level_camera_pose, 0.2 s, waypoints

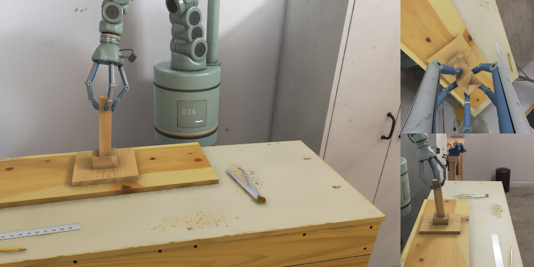R -297 370 1029, -9 94 -33, -96 -17 -22, 33, tips 0 -27 191, 24 -8 190, 12 16 189, -12 17 190, -21 -7 190. Camera 600, 1 40 92, 100 -3 0
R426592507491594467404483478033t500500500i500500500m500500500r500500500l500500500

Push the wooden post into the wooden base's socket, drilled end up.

R424594505494596472404487477018t500548474i442507467m489466486r514462481l559506463
